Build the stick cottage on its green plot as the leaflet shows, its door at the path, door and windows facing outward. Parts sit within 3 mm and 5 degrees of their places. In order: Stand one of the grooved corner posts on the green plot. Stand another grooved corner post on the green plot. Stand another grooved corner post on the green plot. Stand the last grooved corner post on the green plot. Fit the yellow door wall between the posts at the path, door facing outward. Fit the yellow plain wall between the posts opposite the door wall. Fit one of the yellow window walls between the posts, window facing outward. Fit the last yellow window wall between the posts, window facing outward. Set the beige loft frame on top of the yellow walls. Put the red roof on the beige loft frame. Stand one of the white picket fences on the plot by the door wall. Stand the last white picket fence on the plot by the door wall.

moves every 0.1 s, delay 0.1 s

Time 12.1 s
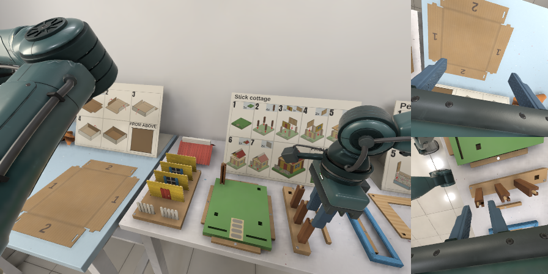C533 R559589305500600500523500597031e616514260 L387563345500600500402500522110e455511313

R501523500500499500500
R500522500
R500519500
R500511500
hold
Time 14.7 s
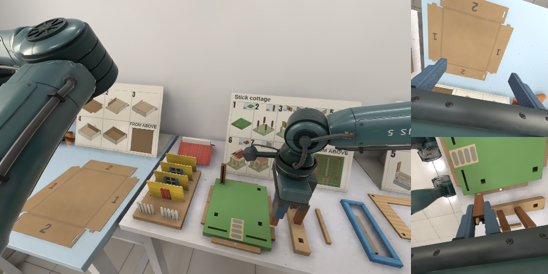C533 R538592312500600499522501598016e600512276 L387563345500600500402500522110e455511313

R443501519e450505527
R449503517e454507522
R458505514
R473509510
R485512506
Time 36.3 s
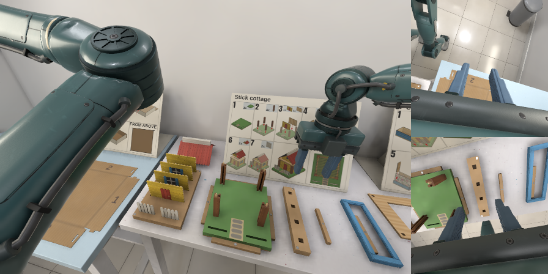C533 R567578325499600499598500480055e606507266 L398542300486584447401491513032e474513309

R547488461500499500500e540517452 L520465451480487507500
R547488462500498500500 L521465455480486507500
R545489464 L523465460480485507500
R535492471499499499500 L525465466481484507500e503517505
R525495480 L527465472482483507500e497527512
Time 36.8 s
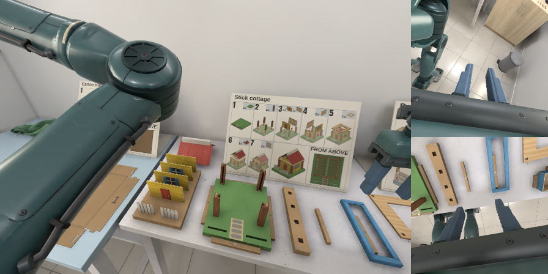C533 R591571306499600501598501482055e626515241 L409524277493559420402480493024e480517308

R514497490 L530467479483482507500e491533516
L533470486484481507500e488534516
L536473492485481508500e487535514
L537477497487481508500e484534513
L541482504488481510500e480536512
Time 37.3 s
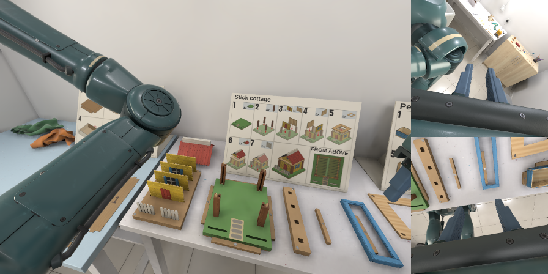C533 R596570302500600500598500483055e629518234 L426508268516535408413461470024e477533314

L542489510490481511500e478536511
L542499516493481512500e473541509
R500500500 L540508521495481513500e453550509
L534519524499484513500e424556506
L529526526501486513500e404550497
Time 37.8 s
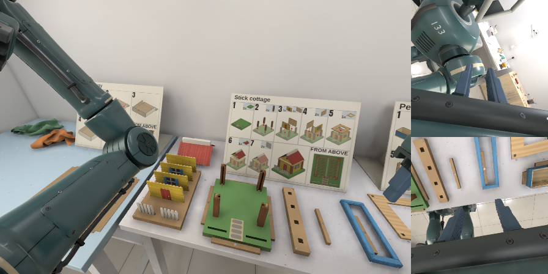C533 R596571302500600500598500483055e628518234 L448507275540530413437440450024e462554320

L524530525503488512500e398533485
L520534525506489511500e401512476
L517537525508490511500e417497473
L516541528510490512500e429483472
L515548531513491513500e445477475
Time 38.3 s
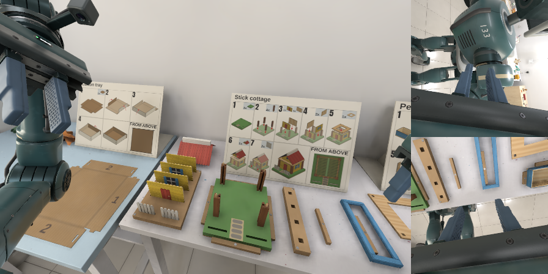C533 R596570302500600500598500483055e629518234 L460524289547547426463434435024e415568312

L513552534516493514500e462476481
L512553536517494515500e478479489
L511551537519496515500e491483497
L511549537520499514500e499487502
L511545537521501513500e502486504
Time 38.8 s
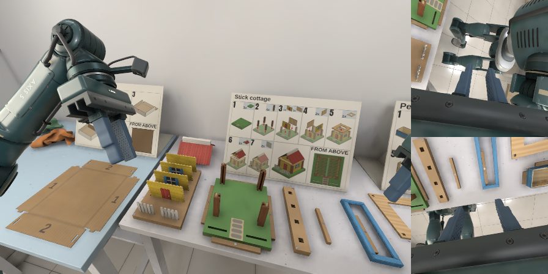C533 R596570302500600500598500483055e629518234 L467552307537577448486450415024e397558304

L510543538522503513500e503483505
L508539537522505512500e505481506
L506536537522506512500e506480506
L504532535520507511500e505481505
L502528531518507509500e504483504
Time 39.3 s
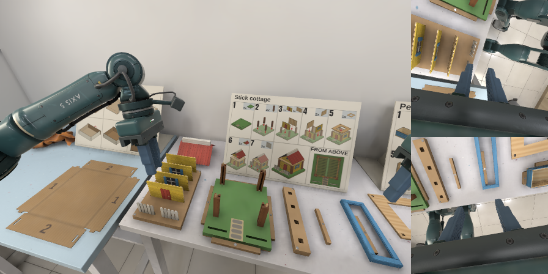C533 R596571302500600500598500483055e628519234 L471574326513597479486481403024e400550307

L500527526515506507500e503491503
L499527522512506506500e503499502
L499523514508504504500
L500517507504502502500
L500511502502501501500
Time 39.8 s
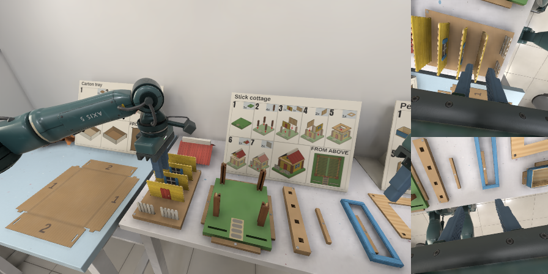C533 R596570302500600500598500483055e628518234 L470587336500600499477499403024e402546308

hold
hold
L500501500
L500511500
L500521499
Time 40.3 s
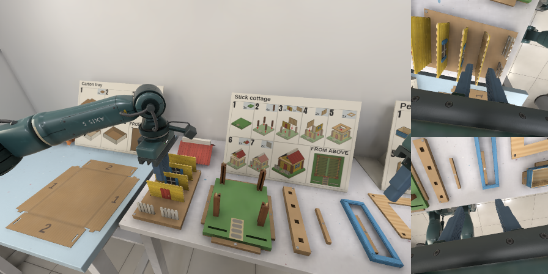C533 R596570302500600500598500483055e628518234 L470590337500600500477500403024e402547308

L500525499
L500523499
L499515499
hold
L500500500
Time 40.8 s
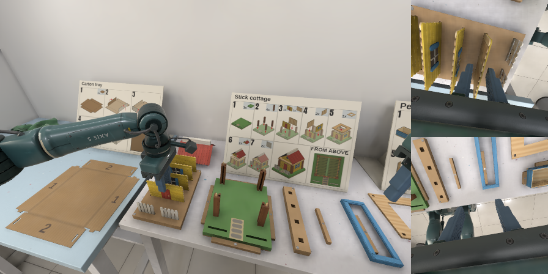C533 R596570302500600500598500483055e628518234 L470601336500600500477500403024e401552307

L500500500500499500476
hold
hold
hold
hold
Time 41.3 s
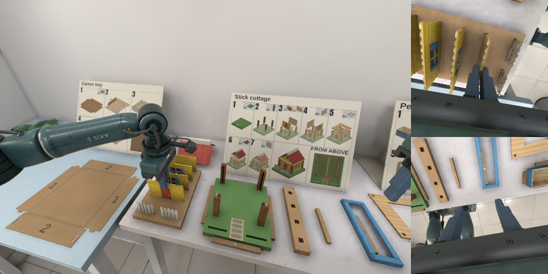C533 R596570302500600500598500483055e628518234 L470601336500600500478500403003e401552307

hold
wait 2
L500491500
L500481500
L500470500
L500461500
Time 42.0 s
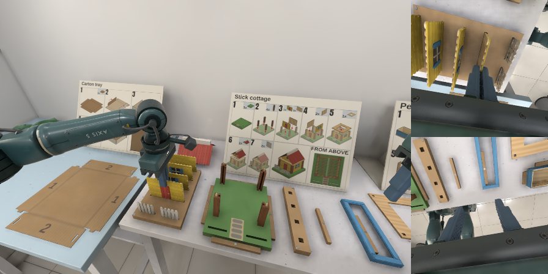C533 R596570302500600500598500483055e628518234 L470597336500600500478500403003e401550308

L502448500
L506444498e508464504
L523454492e519457508
L541469486e530467513
L554487483e541483518
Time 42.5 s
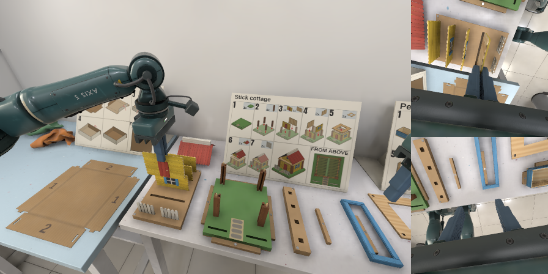C533 R596570302500600500598500483055e629518234 L474572335500600500478500402003e406536310

L560496481e547489518
L561500480500501499500
L560500480
L559501481
L553502483
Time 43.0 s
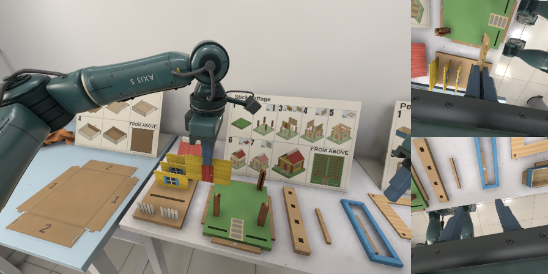C533 R596570302500600500598500483055e628518234 L505569325499600500477500403003e431529319

L538505488499500499500
L523509492
L510508497
hold
hold
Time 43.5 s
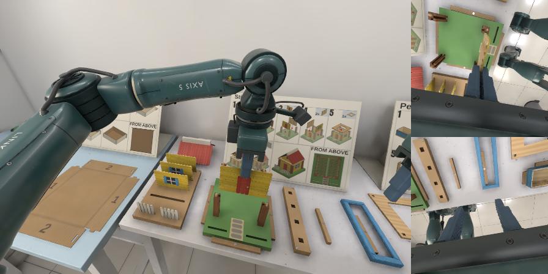C533 R596570302500600500598500483055e628518234 L523572319500600500477500403003e448529320

hold
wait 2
L500502500
L499504500
L499506499
L500506499
